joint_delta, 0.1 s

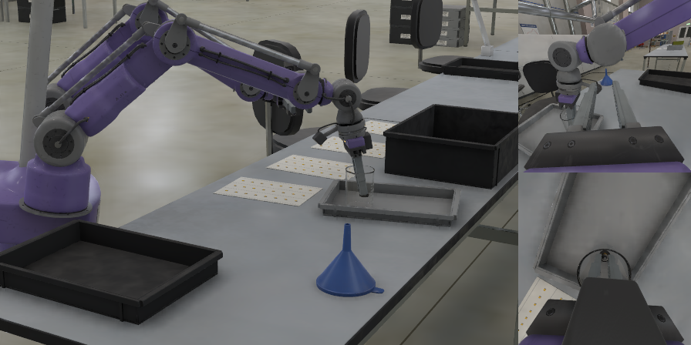R joints 10 43 103 2 70 -1, 644 -294 50, 21 -3 -98, -16 -99 -1, 12. L joints -11 41 115 89 87 82, 521 -180 231, -14 -99 0, -99 14 0, 29. Torso joints 274. Camera -121 -2162 692, 25 92 -29, 97 -26 0

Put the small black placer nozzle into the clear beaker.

R499514515500500501488
